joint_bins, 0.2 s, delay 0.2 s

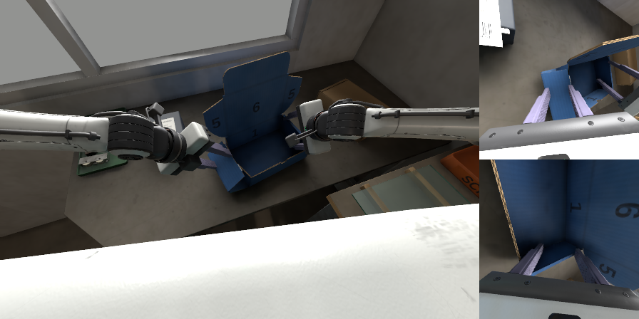R joints 77 58 -101 123 35 -62 -18, 503 -221 806, 60 5 -80, 79 15 60, 82. L joints 92 40 -113 124 56 -42 119, 411 19 826, 29 -49 -82, 25 -79 56, 48. Torso joints 313. Base. Head -7 59. Camera 135 -6 1267, 52 -6 -85, -12 -99 0

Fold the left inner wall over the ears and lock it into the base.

128 128 128 128 128 128 128 159 128 128 128 128 128 128 128 95 128 128 128 128 128 128
